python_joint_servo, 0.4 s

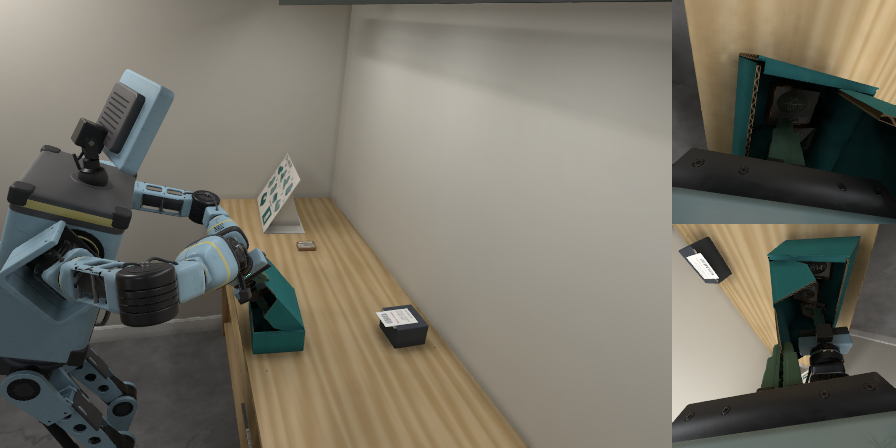R joints 143 58 -125 128 67 -35 -10, 498 -170 1083, 58 46 -67, -78 10 -61, 2. L joints 98 5 -97 86 51 -75 -8, 537 -57 892, 47 -6 -88, 88 -10 47, 0. Torso joints 462. Base. Camera 262 -1230 1754, 35 84 -41, 94 -33 10
right.servo_j([2.501, 1.008, -2.185, 2.237, 1.169, -0.602, -0.169])
right.gripper.move(0.002)
left.servo_j([1.707, 0.086, -1.696, 1.496, 0.884, -1.315, -0.146])
left.gripper.move(0.000)
torso.move(0.462)
base.move(0.000, 0.000, 0.000)

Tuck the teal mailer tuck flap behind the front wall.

right.servo_j([2.504, 1.003, -2.186, 2.234, 1.178, -0.605, -0.174])
right.gripper.move(0.000)
left.servo_j([1.681, -0.048, -1.666, 1.368, 0.896, -1.206, -0.162])
